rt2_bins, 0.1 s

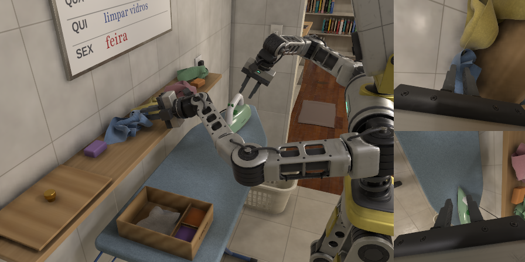R 444 -197 1161, 42 -3 -91, 91 -6 42, 30. L 725 88 1165, 96 1 -29, -29 -1 -96, 15. Base. Camera 236 941 1653, 30 -81 -50, -94 -33 -2

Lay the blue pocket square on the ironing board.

0 128 128 128 128 128 128 185 129 128 128 128 128 128 231 128 128 128
